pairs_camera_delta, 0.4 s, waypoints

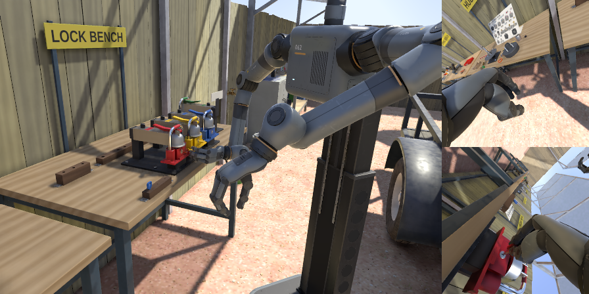R -124 32 1426, -96 -20 20, -24 25 -94, 0, tips 16 38 123, 24 53 126, 6 55 125, -13 47 121. L 25 132 743, -3 94 33, 97 -6 25, 24, tips 17 -27 124, 25 -67 125, 6 -67 125, -14 -67 121. Base. Camera 1437, 3 -94 -33

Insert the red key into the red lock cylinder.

R: position x=-11 y=-2 z=+3 thumb thumb_x=+6 thumb_y=+30 thumb_z=-15 index index_x=-2 index_y=-22 index_z=-11 middle middle_x=+0 middle_y=-12 middle_z=-6 ring ring_x=+0 ring_y=+0 ring_z=+0 | L: position x=+0 y=+0 z=+0 grip=+1 thumb thumb_x=+0 thumb_y=+0 thumb_z=+0 index index_x=+0 index_y=-1 index_z=+0 middle middle_x=+0 middle_y=+0 middle_z=+0 ring ring_x=+0 ring_y=+0 ring_z=+0 | base forward=+0 left=+0 turn_left=+0.0
